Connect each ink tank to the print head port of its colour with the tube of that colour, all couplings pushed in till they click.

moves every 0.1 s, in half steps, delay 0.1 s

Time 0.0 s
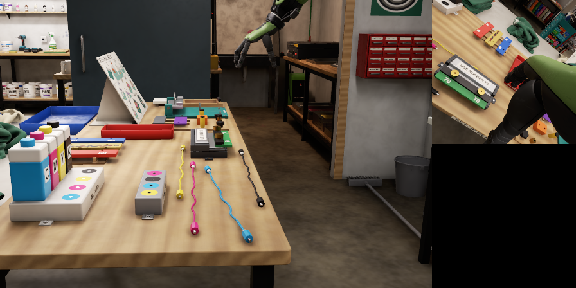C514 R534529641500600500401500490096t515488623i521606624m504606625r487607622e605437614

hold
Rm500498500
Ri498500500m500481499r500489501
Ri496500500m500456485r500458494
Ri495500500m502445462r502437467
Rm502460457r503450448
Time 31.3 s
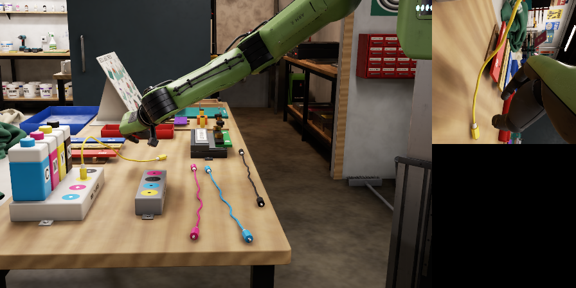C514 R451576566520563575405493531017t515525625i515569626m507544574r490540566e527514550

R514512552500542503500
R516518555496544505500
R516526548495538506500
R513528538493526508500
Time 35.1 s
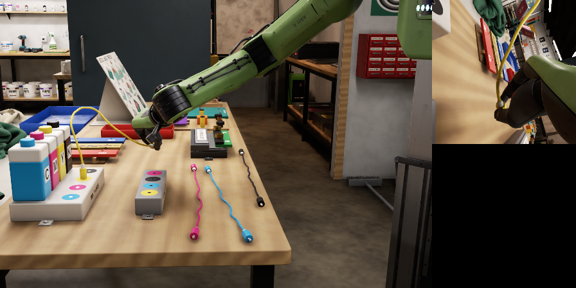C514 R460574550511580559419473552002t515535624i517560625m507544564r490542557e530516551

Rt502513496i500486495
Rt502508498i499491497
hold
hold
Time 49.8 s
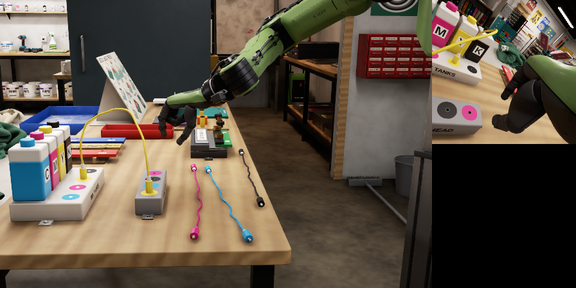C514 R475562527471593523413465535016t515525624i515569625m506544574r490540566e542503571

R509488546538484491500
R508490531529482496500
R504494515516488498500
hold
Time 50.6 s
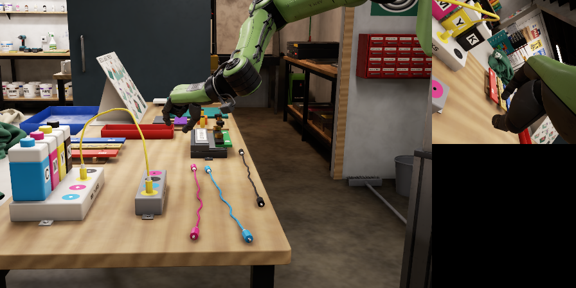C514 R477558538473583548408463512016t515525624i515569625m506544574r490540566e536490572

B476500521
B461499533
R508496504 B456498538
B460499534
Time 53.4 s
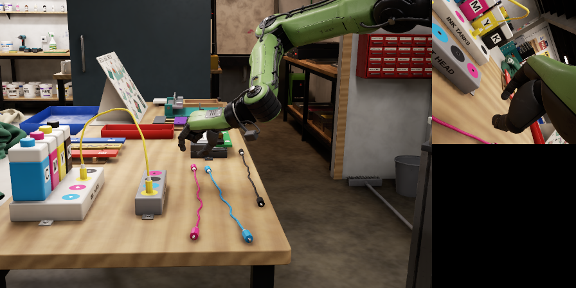C514 R486574534467583545407463501016t515525624i515569625m506544574r490540566e541505575

hold
R500502503505506496500
R500504507510514493500
R500510523522514486500
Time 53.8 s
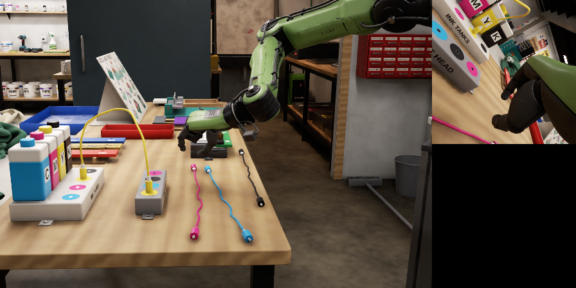C514 R486574535470583547406465503016t515525624i515569625m506544574r490540566e542507576

R500514543536506478500
R498518554544496475500
R500522557542488476500
R503532555532484479500
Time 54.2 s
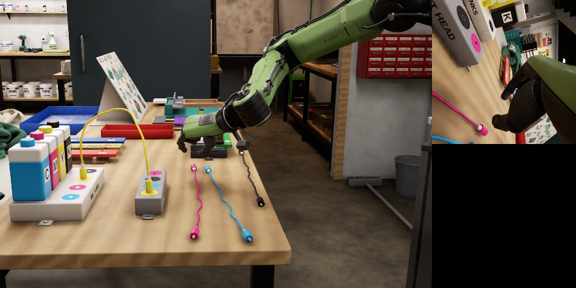C514 R486577545483572567402479498016t515525624i515569625m506544574r490540566e547517575

R502538546520486483500
R502528529510492490500
R500512510
R500502500500498500500
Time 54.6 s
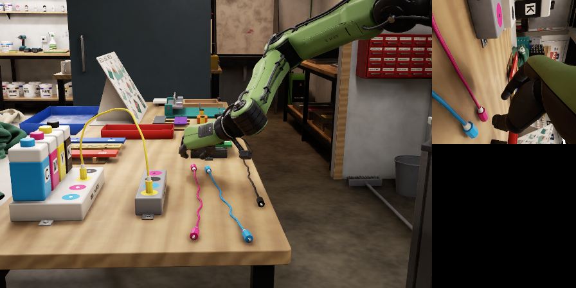C514 R487582553485564575401491488016t515525624i515569625m506544574r490540566e548515577

R500500497
hold
Rt500501500i500499500
R499510508500500497500t500503500i500498500
R498522517504502495500t500501500i500500501
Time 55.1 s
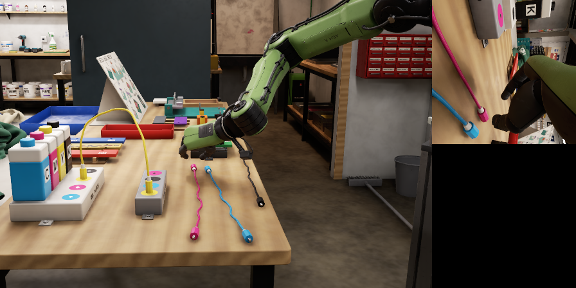C514 R487582553484565575401491487016t515525624i515569625m506544574r490540566e548515578

R497530522504502492500t500503500i500498500
R497532520501500492500t500499500i500499500
R496528515501498492500t500499500
R498524511500498493500
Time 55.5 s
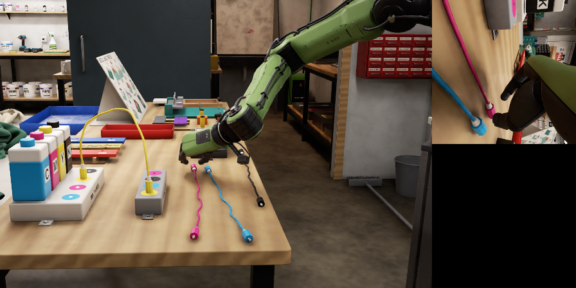C514 R486588557488564576401496488013t515528624i515567625m506544574r490540566e550518578

R499516506
hold
hold
hold
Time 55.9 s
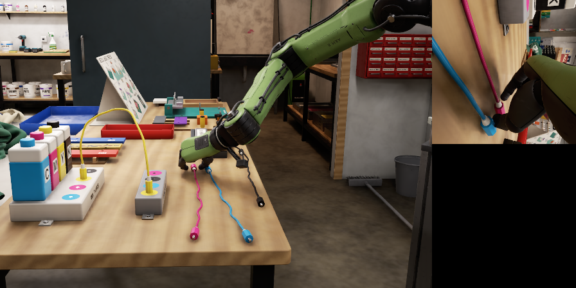C514 R486592559490565576401499487015t515526624i515567625m506544574r490540566e551520578

hold
hold
R502502499t500504500i500495500
R502504499
R502504499t500504500i500495500
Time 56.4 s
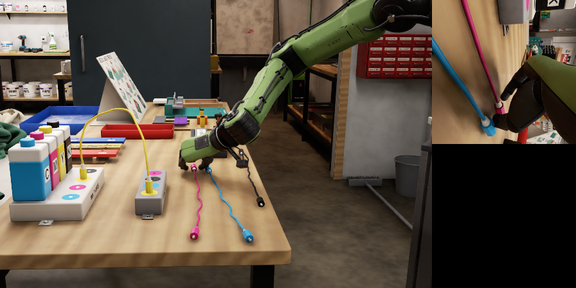C514 R486592558490565575401499487013t515527624i515566626m506544574r490540566e551520578

R502502499500500500500t500504500i500495500
Rt500504500i500495500
Rt500504500i501494500
Rt500501500i500497499
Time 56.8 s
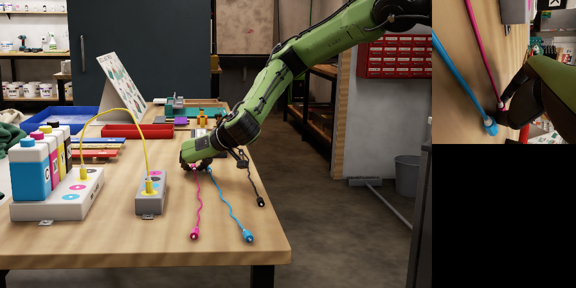C514 R486592558490565575401500487006t515532624i515561626m506544574r490540566e552521578

Rt500505498i501493497m500500499r500500499
R500496500503502500500t501510497i502489496m500500497r500500497
R500466497509502506500t502512496i502489496
R498436494512506513500t501509498i501493498m500500497r500500497
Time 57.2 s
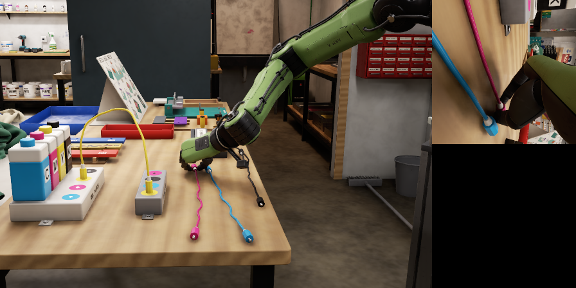C514 R486592558490565576401500487004t515532624i516558625m506544573r490540565e552521578

R494432489501516524500m500500497r500500497
R492446486484528535500t501511497i501491497m500500497
R489458486473534540500t501508497i501492497m500500497r500500497
R489464486470534543500m500500497
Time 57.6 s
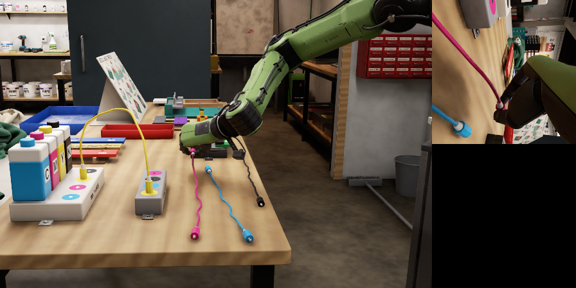C514 R485580556489564576401484499004t515532624i516559625m506544569r490540561e547516577

R490468487470532543500m500500497r500501497
R492468486470530543500t501509498i501493498m500500497
R492470486470530543500
R492470486468528544500m500500497r500501498
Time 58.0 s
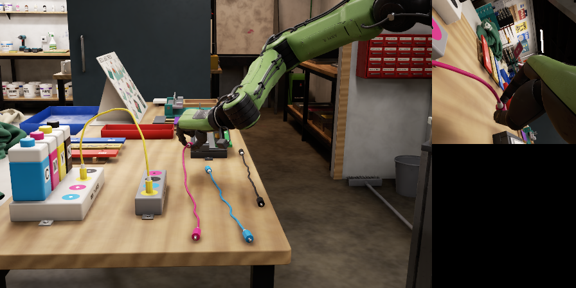C514 R483573553484576563413459528004t515532624i516558625m507544566r490541558e546516575

R493472488468526544500
R492472486468524544500
R488474481464524542500
R484480472460524540500
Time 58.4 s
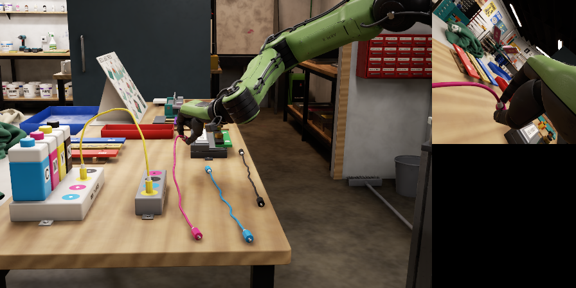C514 R481568549470582548437445554004t515533624i516559625m507545563r490542556e545516574

R478488464456526535500
R474492459454526532500t501509497i502491497m500501500r500501500
R471496454454526529500t501511496i502489496
R471498452453526527500t501513496i502487496
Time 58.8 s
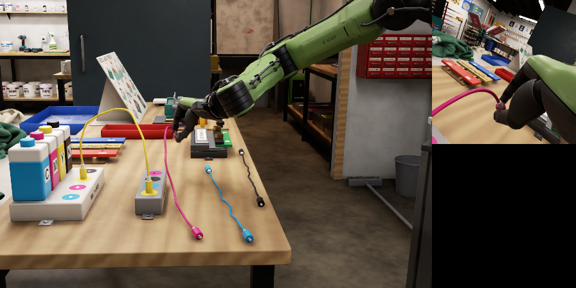C514 R476565542455585529463453580004t515533624i516559625m507545563r490542556e544523570

R470500450452526526500t502515495i502486495
R470502450454526525500t502517495i502484494
R471512452455524524500t503519494i503482493
R475526456460516520500
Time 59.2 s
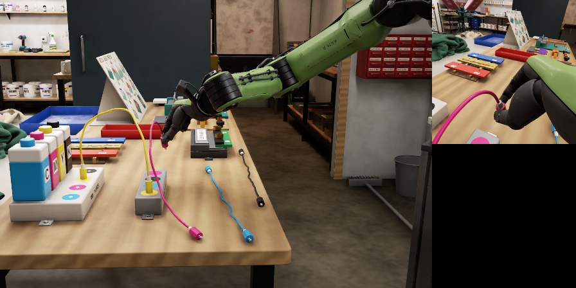C514 R469565531443582510487479597004t515533624i516558625m507545563r490543556e544532560

R484544472474500512500
R493552490489488506500t502515495i502485494
R500536500498488501500t502513496i502486495
R500514500500494500500t502511496i502488496
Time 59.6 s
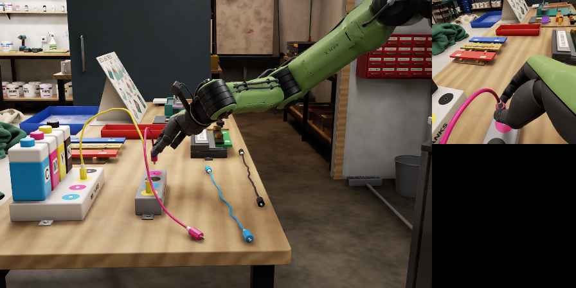C514 R465572524436577495491499600004t515533624i516558625m507545563r490543556e546537557

Rt501507498i501492498
R500500497
hold
hold
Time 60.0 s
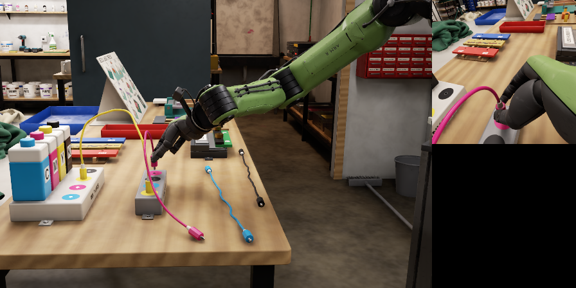C514 R465574524436577493488499599005t515533624i516559626m507545563r490543556e546538557

R500504500500494503500
R500508500499488506500
R501508502499490506500
R503506500
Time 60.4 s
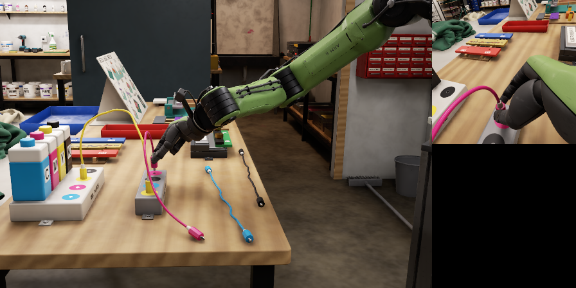C514 R465575524435576491486499599005t515532624i516559626m507545563r490543556e547537559

R502506499500498500500
R500508497
R499508498500498500500
R500506500500498500500
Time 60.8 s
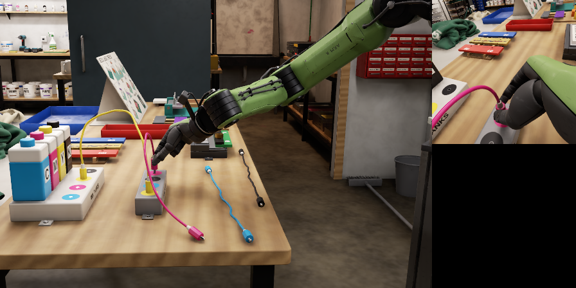C514 R465576524435575488482499598005t515532624i516559626m507545563r490543556e548536561

hold
Rt502510497i502490496
Rt502512496i502488495
Rt501514496i502487495
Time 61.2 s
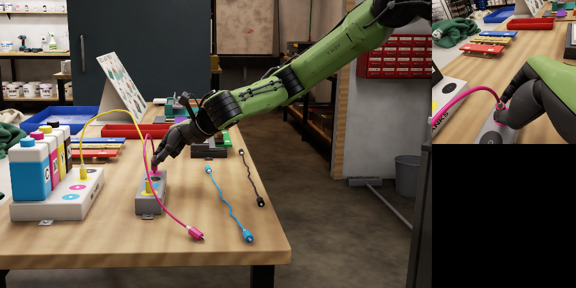C514 R465577524435575488481499598005t515532624i516558626m507545563r490543556e548536561

Rt501508498i501493498
Rt501512497i502490497
R500504500502498499500t502517494i503484494
R500508500502494499500t501520493i503480492
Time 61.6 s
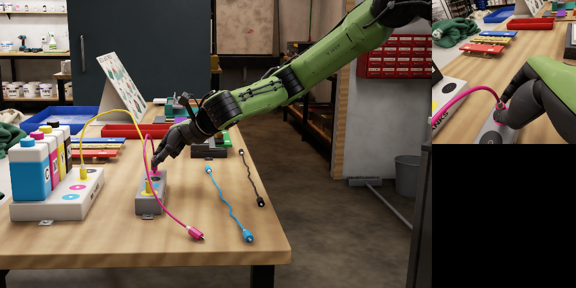C514 R465577524435575488481499598004t516533624i516559625m507545563r490543556e548536561

R501510502502494499500t502522491i504477490
R501510502502494499500t502524490i505475489
Rt502525490i505474488
hold
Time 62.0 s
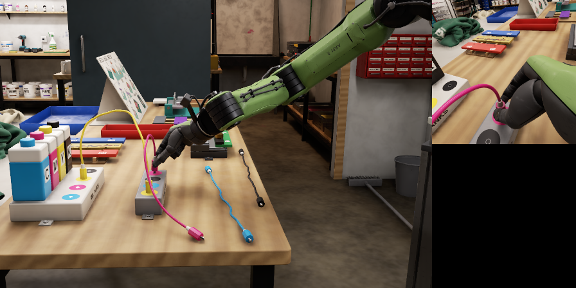C514 R465578524436575486477498597003t517534624i516559625m507545563r490543556e548536562

hold
R498508501
hold
R498510501500498500500t502530485i506468483
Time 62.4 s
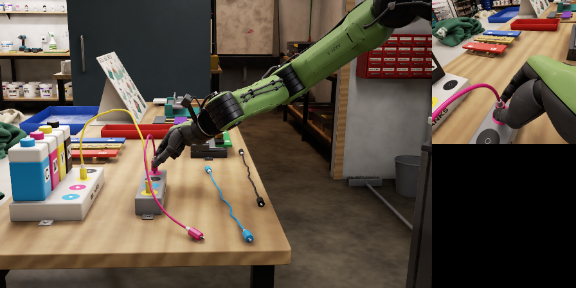C514 R465578524436575486476498597003t517534624i516559625m507545563r490543556e548536562

R496514501502496499500t502532485i506467482
R496516501500494497500
R497518500502492496500
R498520501
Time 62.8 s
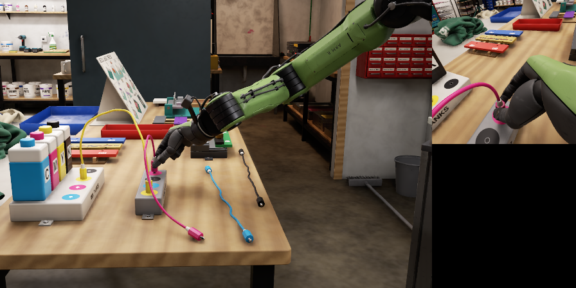C514 R465578524436575485474498597002t517535623i516559625m507545563r490543556e548535563

R497518502500496497500
hold
hold
hold
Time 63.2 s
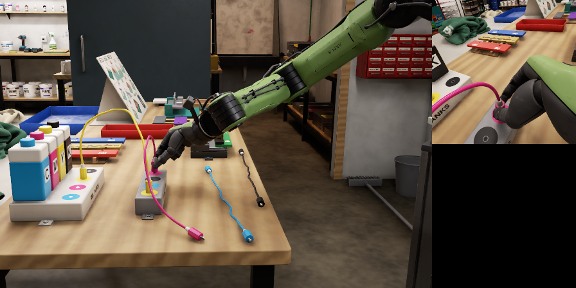C514 R466579524437576483471497596002t517535623i517558625m507545563r490543556e549535564

R497514502499502498500t501517494i503482493
R496510501499504498500t501500500i500499500
R496508501499506498500t500499500i499501500
R496504501499508498500t499498500i498502500
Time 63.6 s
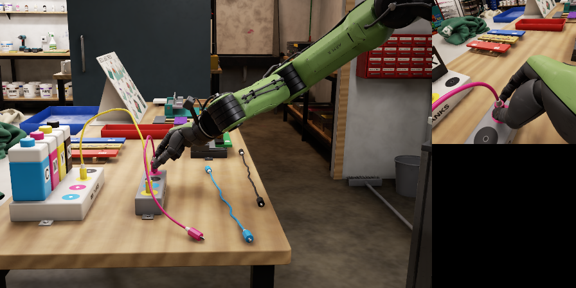C514 R466579524436576484472497596004t519534624i518559626m507545563r490543556e549535563

R497498500497506500500t499498499i499502499
R499496498498506501500t499499500
R502488499497508502500
R502480496497512502500
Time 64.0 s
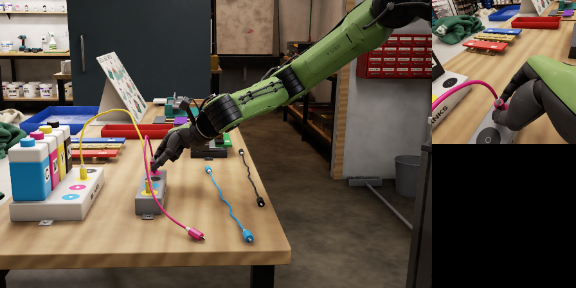C514 R465579524436576486477499597008t518531623i516562625m507545563r490543556e548536562

R502476496500510503500m500500501r500500501
R500478497501508502500t499500500i500501500m500498504r500498505
R500484500m500499503r500499505
Rt498499500i499501500m500500505r500499505
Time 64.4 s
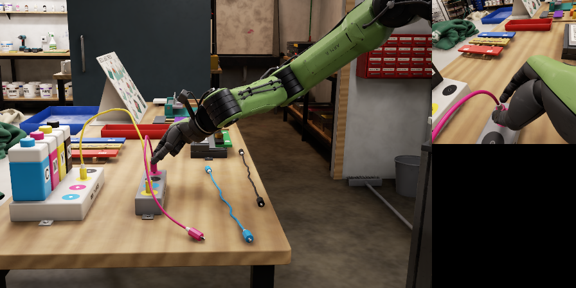C514 R465575524434575489484500599008t517531624i516563625m507545564r490542557e547536560

Rm500500504r500499505
Rm500500502r500499504
Rt499503501i500498501m499499506r500499503
R499500498i500497501
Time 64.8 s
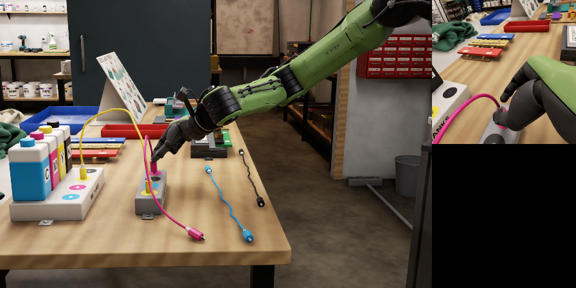C514 R465574524434575490484499599009t516530624i515564625m507544569r490541564e547536560

R496500498500498500500t500504500i501496500
R496500498t500503499i500496499
R497500500t501507498i501492498m500500499r500500499
Rt500501500i500498500m500501500r500500501
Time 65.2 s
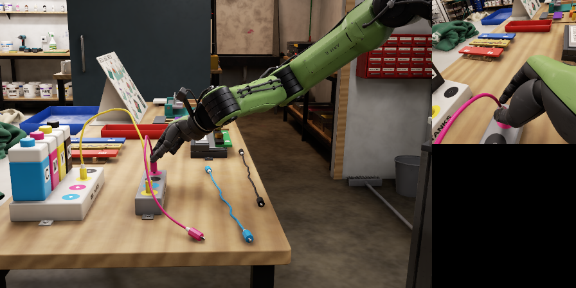C514 R464574523434575489483499599002t515534624i516560625m506543574r490540566e547536560

Rt500504499i500496499m500500499r500500499
Rt500508497i501493497m500500497r500500497
Rt501509497i502492497
Rt501509497i502492497m500500497r500500497
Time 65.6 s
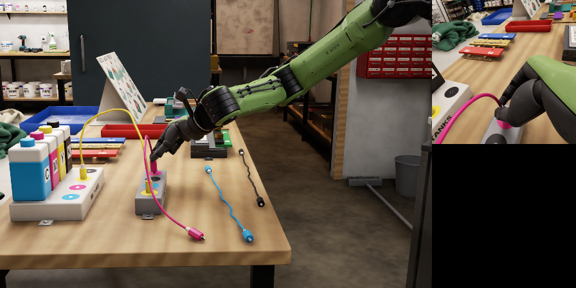C514 R464574523434575489483499599000t515537623i516556625m506543573r490540564e547536560

Ri501492497m500500497r500500497
Rm500500497
Rm500500497r500501497
Rm500500497r500501497
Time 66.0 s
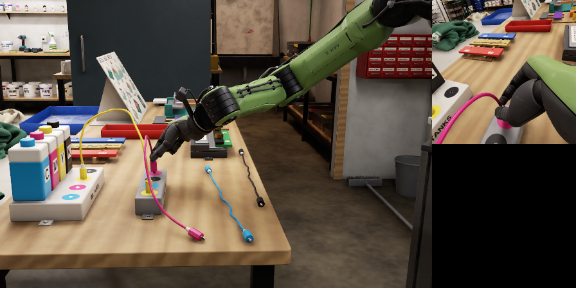C514 R464574523434575489483499599000t515538623i516556624m506544569r490540560e547536560

R503502500
R504502502m500500497r500501498
R504504502
R502506503
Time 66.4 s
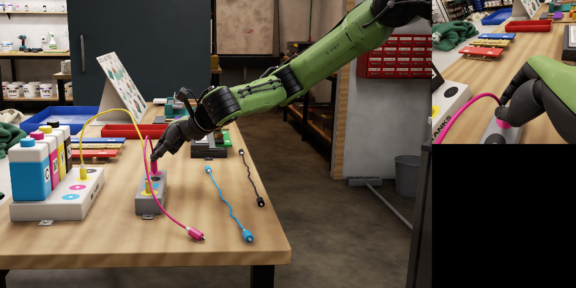C514 R465574524434574489483499599000t515538623i516556624m506544565r490542557e547536560

R501508502502498499500m500501498r500501499
R500510503
R500514503502496499500
R498516504502494499500
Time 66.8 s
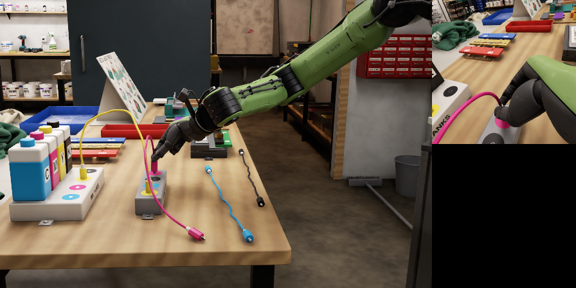C514 R465575524434575489482499598000t517538623i516555624m506545563r490543556e547536560

R497516502
hold
hold
hold
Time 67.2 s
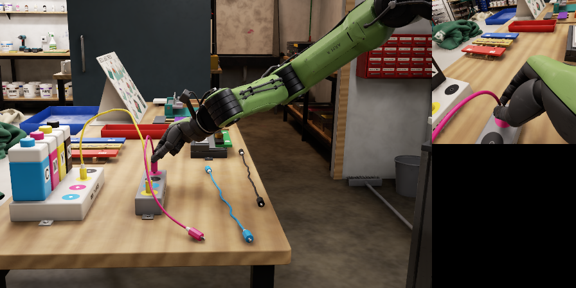C514 R465575524434574487480499598000t518537623i516555624m506545563r490543556e547536561

R498516504
R498520507500496497500t499511497i502490497
R498526507502494496500
R496528508502494496500t498512496
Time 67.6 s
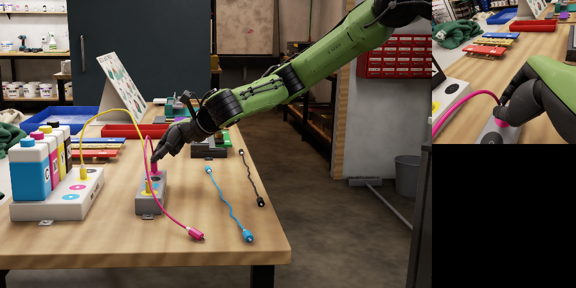C514 R465576524435574487478498598000t519537624i517555624m506545563r490543556e548535562

R496528508502496496500
hold
hold
hold
